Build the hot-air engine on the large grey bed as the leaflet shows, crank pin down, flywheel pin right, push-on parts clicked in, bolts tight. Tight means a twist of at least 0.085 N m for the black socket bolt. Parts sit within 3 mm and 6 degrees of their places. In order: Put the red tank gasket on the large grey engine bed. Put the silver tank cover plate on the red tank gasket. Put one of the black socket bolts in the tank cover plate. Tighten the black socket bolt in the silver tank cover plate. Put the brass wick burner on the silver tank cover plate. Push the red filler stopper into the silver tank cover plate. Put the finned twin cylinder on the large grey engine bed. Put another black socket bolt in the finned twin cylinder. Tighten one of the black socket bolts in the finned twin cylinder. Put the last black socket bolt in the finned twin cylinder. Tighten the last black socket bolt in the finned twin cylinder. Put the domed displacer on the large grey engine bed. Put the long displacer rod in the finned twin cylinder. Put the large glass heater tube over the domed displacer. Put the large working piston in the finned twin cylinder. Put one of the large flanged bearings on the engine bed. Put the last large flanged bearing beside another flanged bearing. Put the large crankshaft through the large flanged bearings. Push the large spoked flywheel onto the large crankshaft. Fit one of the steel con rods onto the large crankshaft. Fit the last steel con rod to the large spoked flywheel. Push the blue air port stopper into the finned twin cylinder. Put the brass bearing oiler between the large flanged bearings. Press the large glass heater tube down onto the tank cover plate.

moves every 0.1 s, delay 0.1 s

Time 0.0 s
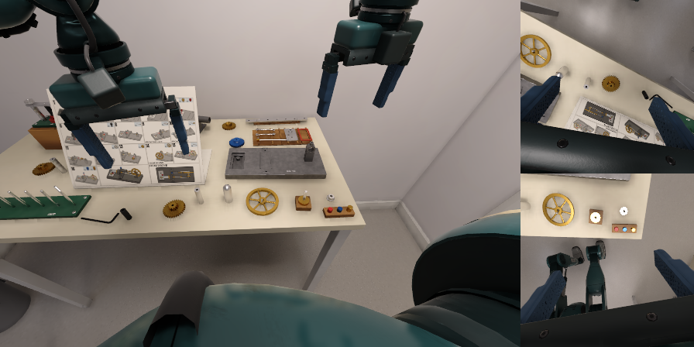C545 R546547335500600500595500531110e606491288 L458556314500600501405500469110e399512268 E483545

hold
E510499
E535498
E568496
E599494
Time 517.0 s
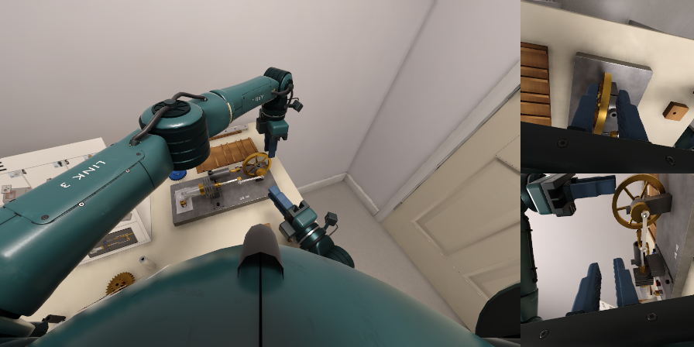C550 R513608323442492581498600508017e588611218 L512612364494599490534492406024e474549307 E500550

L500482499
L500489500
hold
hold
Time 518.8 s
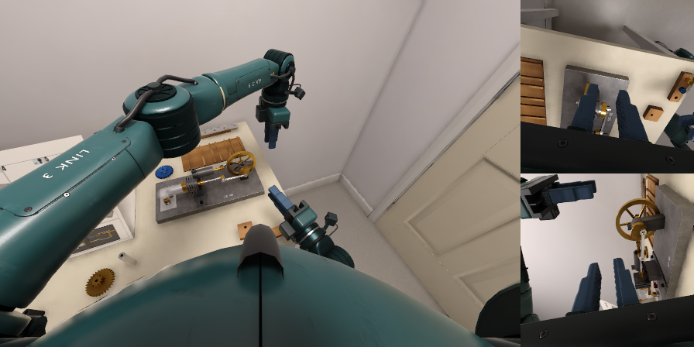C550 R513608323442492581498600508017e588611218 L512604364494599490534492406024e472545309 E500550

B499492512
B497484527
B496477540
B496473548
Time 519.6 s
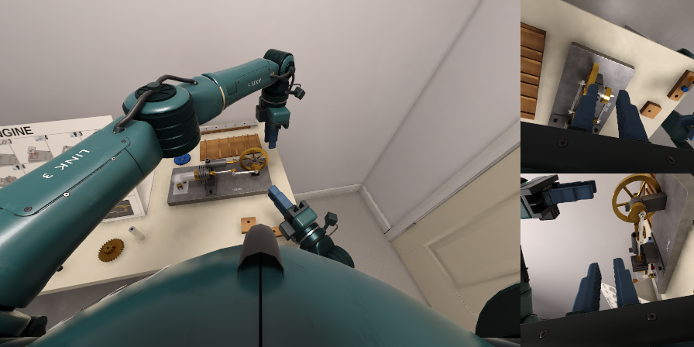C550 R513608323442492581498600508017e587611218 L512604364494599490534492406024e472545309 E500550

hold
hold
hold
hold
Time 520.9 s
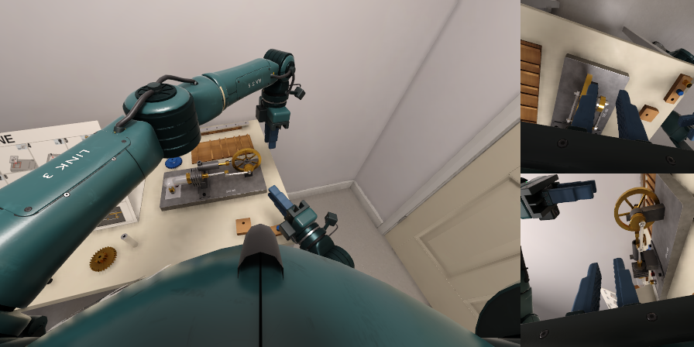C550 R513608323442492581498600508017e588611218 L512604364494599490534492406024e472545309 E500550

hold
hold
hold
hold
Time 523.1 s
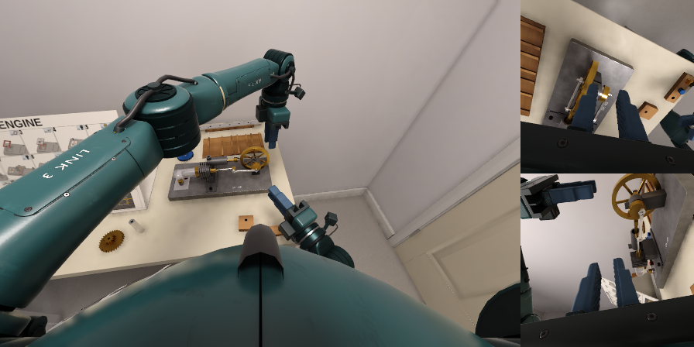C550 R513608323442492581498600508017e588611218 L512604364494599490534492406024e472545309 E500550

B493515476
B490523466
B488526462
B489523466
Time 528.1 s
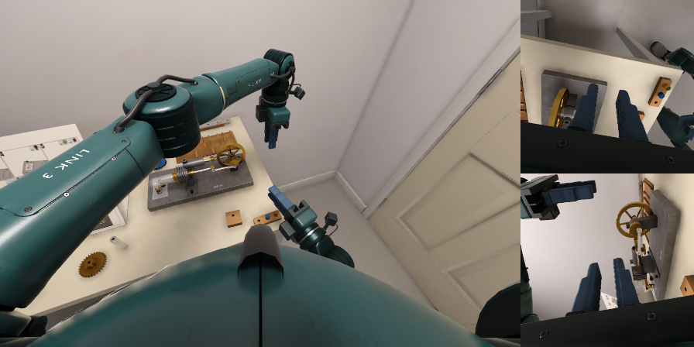C550 R513608323442492581498600508017e588611218 L512604364494599490534492406024e472545308 E500550

hold
hold
B501498506
B503492521
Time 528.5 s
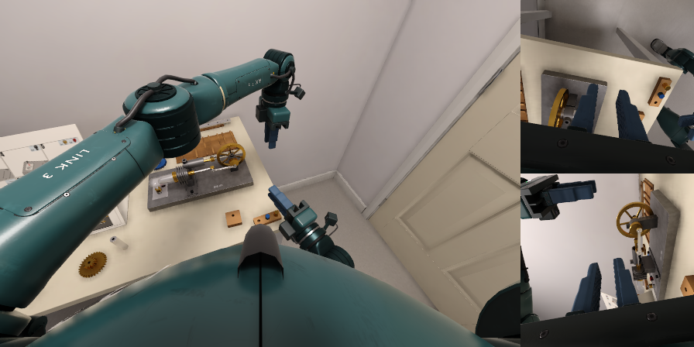C550 R513608323442492581498600508017e588611218 L512604364494599490534492406024e472545309 E500550

B505484539
B507479551
B508478554
B508481549
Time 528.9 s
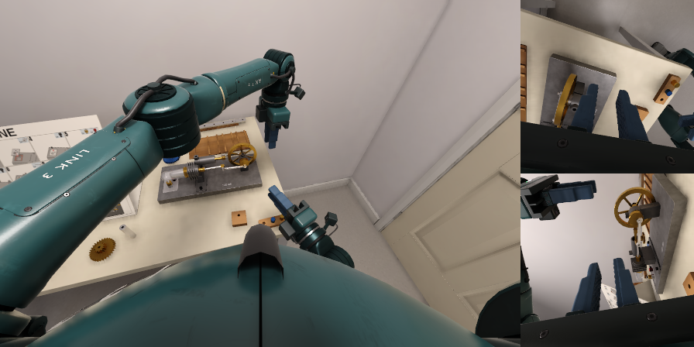C550 R513608323442492581498600508017e586611216 L512604364494599490534492406024e472545309 E500550

B506486536
B502493518
hold
hold
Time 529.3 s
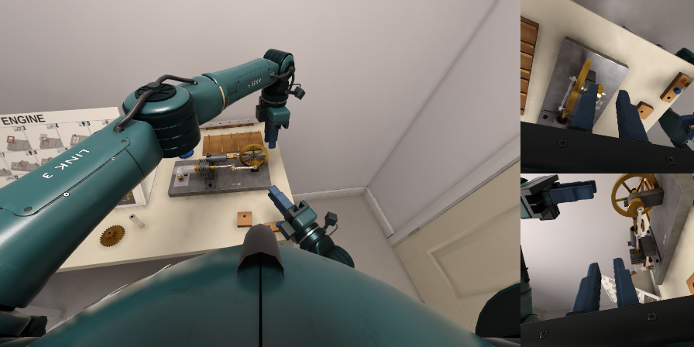C550 R513608323442492581498600508017e587611218 L512604364494599490534492406024e472545308 E500550

hold
hold
hold
hold
B500499503
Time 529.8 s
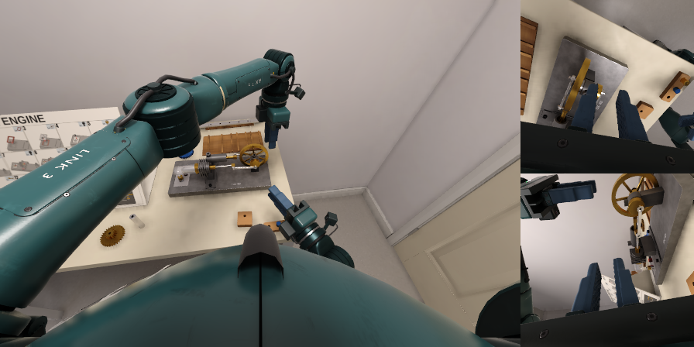C550 R513608323442492581498600508017e588611218 L512604364494599490534492406024e472545309 E500550

B502495515
B504489530
B505486537
B504489529
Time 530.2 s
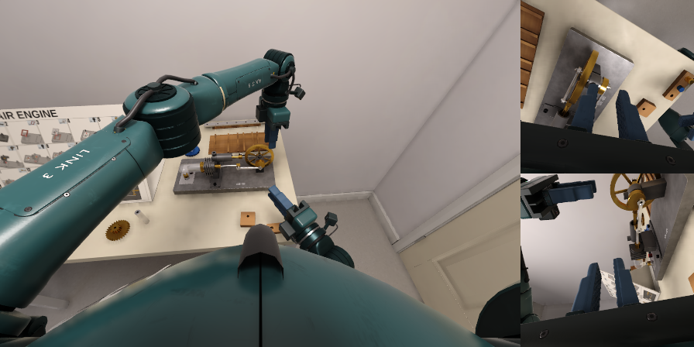C550 R513608323442492581498600508017e587611216 L512604364494599490534492406024e473545309 E500550

B502495513
hold
hold
hold
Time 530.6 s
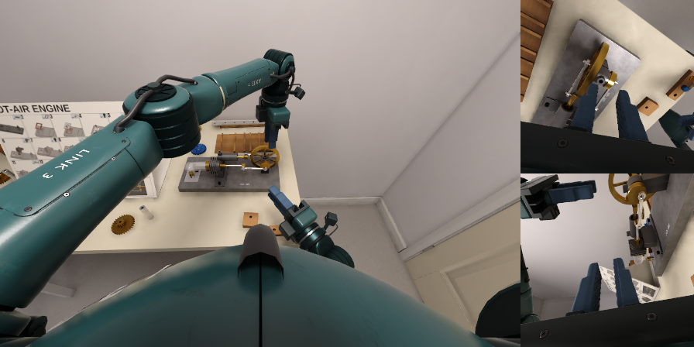C550 R513608323442492581498600508017e588611218 L512604364495599490534492406024e472545309 E500550

hold
B500501499
B498505491
B496513477
B495522464
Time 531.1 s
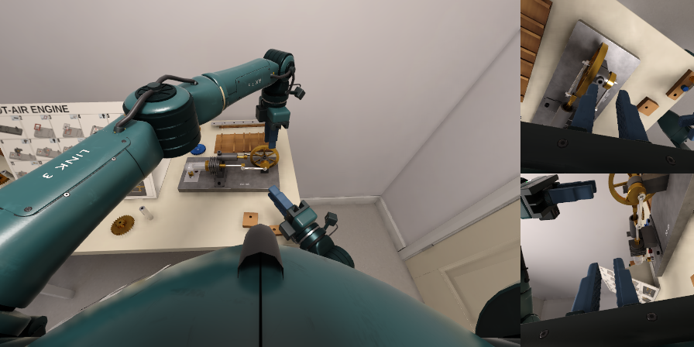C550 R513608323442492581498600508017e587611218 L512604364494599490534492406024e472545308 E500550

B494527457
B493527457
B494522463
B496515474
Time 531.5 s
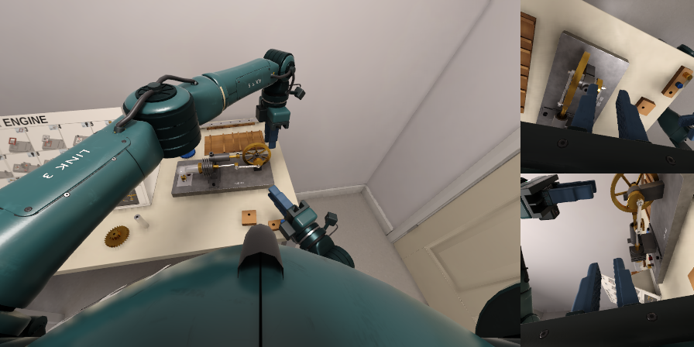C550 R513608323442492581498600508017e588611218 L512604364494599490534492406024e472545309 E500550

B498507488
hold
hold
hold
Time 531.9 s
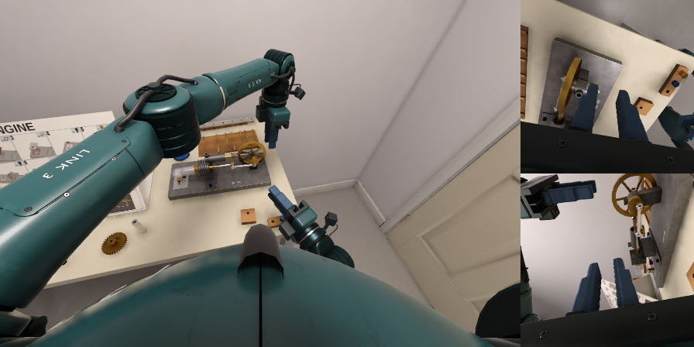C550 R513608323442492581498600508017e588611218 L512604364494599490534492406024e472545309 E500550

hold
hold
B501502498
B504508493
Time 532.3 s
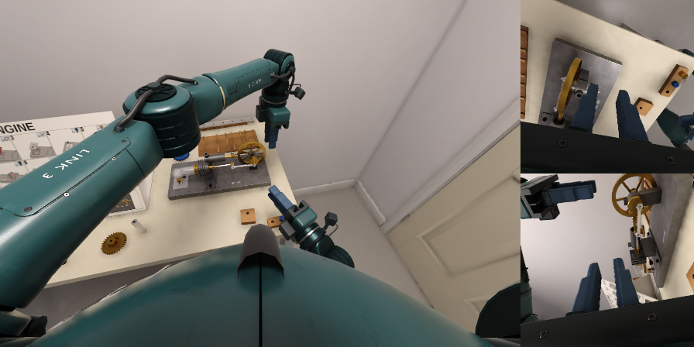C550 R513608323442492581498600508017e588611218 L512604364494599490534492406024e472545309 E500550

B507516486
B510523479
B512527476
B512526477
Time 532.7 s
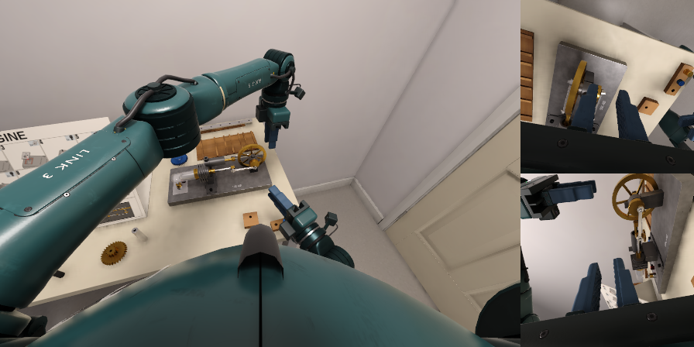C550 R513608323442492581498600508017e589611218 L512604364494599490534492406024e473545308 E500550

B510521481
B506513488
hold
hold
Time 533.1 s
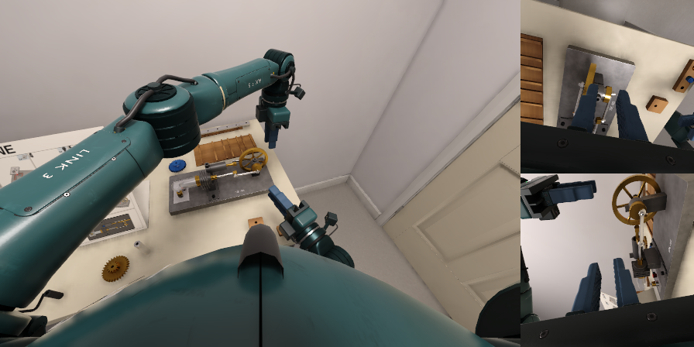C550 R513608323442492581498600508017e588611218 L512604364494599490534492406024e472545308 E500550

B500500500
B502504496
B505509491
B507512488
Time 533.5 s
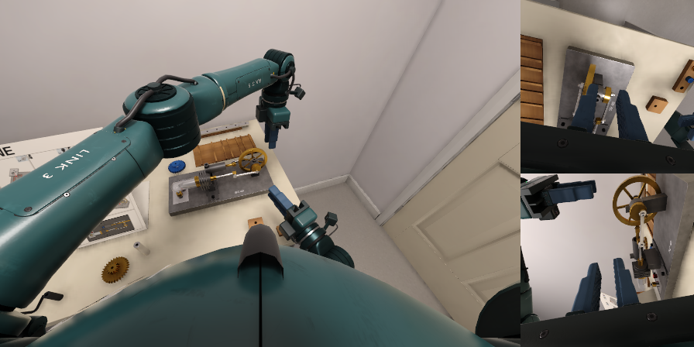C550 R513608323442492581498600508017e588611218 L512604364494599490534492406024e472545308 E500550

B506511490
hold
hold
hold
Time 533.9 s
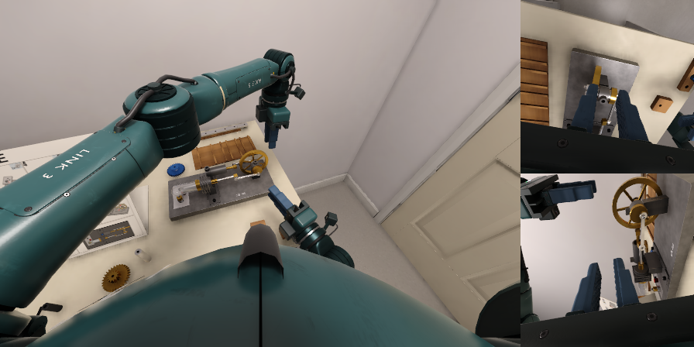C550 R513608323442492581498600508017e588611218 L512604364494599490534492406024e472545308 E500550

hold
hold
hold
hold
B499499500
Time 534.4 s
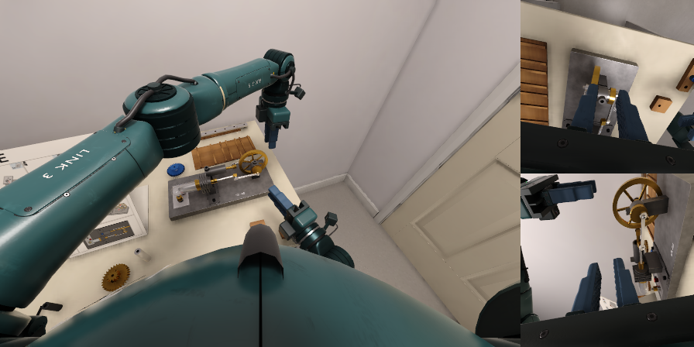C550 R513608323442492581498600508017e588611218 L512604364494599490534492406024e472545309 E500550

B495493500
B488484499
B482477499
B480474499
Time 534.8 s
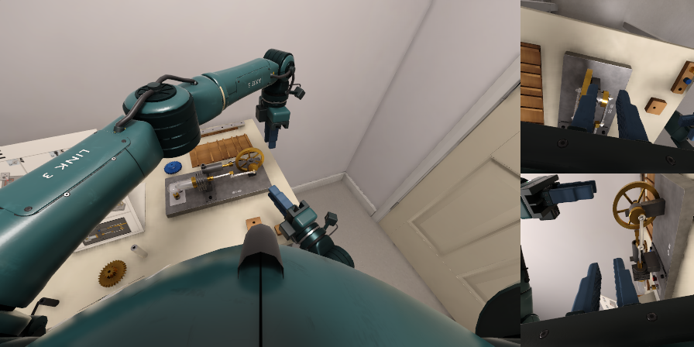C550 R513608323442492581498600508017e587611219 L512604364495599489534492406024e471545309 E500550

B481475499
B484479499
B489487500
hold
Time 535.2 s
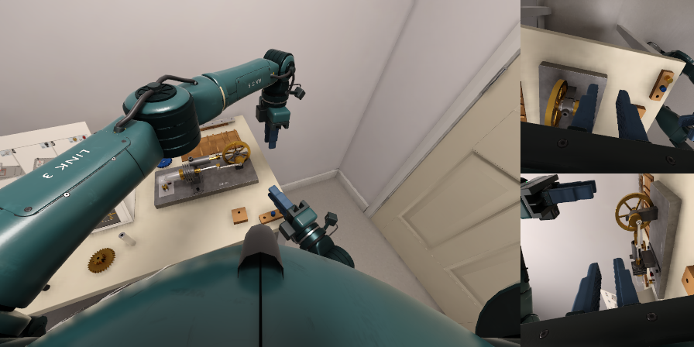C550 R513608323442492581498600508017e586611219 L512604364494599490534492406024e471545309 E500550

hold
hold
hold
hold
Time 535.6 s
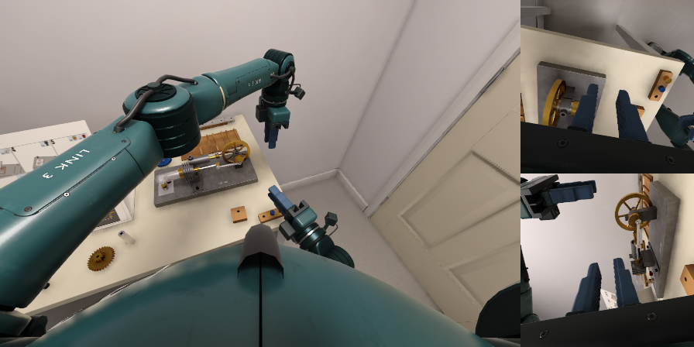C550 R513608323442492581498600508017e588611218 L512604364494599490534492406024e472545308 E500550

hold
hold
B502499500
B511494500
B524486499
